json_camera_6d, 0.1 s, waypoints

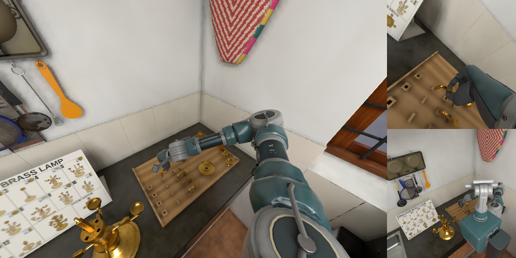R -145 200 669, -2 78 63, -73 -43 52, 0, tips 15 36 124, 17 56 125, 6 45 63, -10 42 57, -22 41 52. Base. Head -40 38. Camera 700, 0 -79 -62
{"arm": {"position": [-0.145, 0.200, 0.669], "rotation": [-0.679, 0.450, -0.580, -0.734, -0.435, 0.523], "gripper": 0.000, "thumb": [0.015, 0.036, 0.124], "index": [0.017, 0.056, 0.125], "middle": [0.006, 0.045, 0.063], "ring": [-0.010, 0.042, 0.057], "little": [-0.022, 0.041, 0.052]}, "base": [0.000, 0.000, 0.000], "head": [-0.697, 0.661]}

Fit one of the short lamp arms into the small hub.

{"arm": {"position": [-0.193, 0.201, 0.587], "rotation": [-0.514, 0.524, -0.680, -0.858, -0.337, 0.389], "gripper": 0.000, "thumb": [0.017, 0.051, 0.118], "index": [0.019, 0.040, 0.119], "middle": [0.006, 0.045, 0.063], "ring": [-0.011, 0.043, 0.056], "little": [-0.021, 0.041, 0.052]}, "base": [-0.001, 0.000, 0.000], "head": [-0.697, 0.661]}
